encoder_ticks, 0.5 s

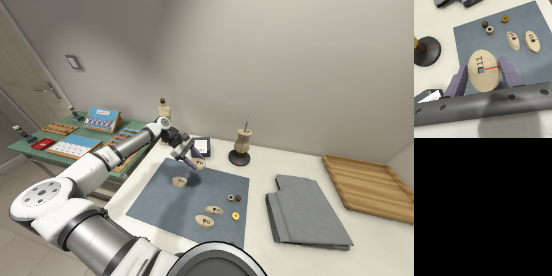R joints -81 95 95 99 41 82 90, 651 118 166, -15 -69 -71, -98 21 0, 56. Torso joints 653. Base. Head 9 40. Camera 254 13 654, 75 12 -65, 15 -99 0
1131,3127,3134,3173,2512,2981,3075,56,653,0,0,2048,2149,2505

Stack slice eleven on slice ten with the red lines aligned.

1274,3190,3069,3094,2450,2965,2968,46,656,0,0,2048,2149,2505
